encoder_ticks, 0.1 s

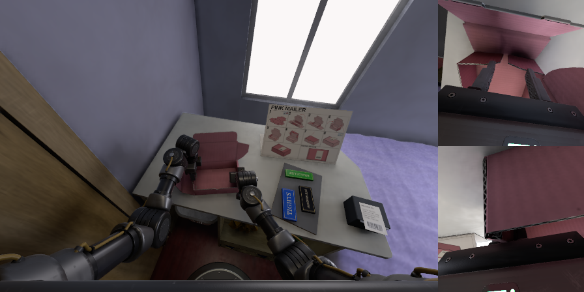R joints 12 -4 -27 79 21 -55 3, 587 -100 28, 61 4 -79, -7 100 0, 10. L joints 28 -8 -8 72 -20 -100 -60, 569 125 77, 3 0 -100, 100 0 3, 57. Torso joints 907. Base. Head 0 49. Camera 122 0 781, 66 0 -75, 0 -100 0
2189,2006,1743,2947,2288,1425,2078,10,2363,1960,1960,2869,1818,913,1369,57,907,0,0,2048,2048,2603

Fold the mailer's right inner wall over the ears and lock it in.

2193,1999,1761,2889,2265,1476,2095,8,2371,1962,1962,2828,1822,928,1368,60,905,0,0,2048,2050,2602
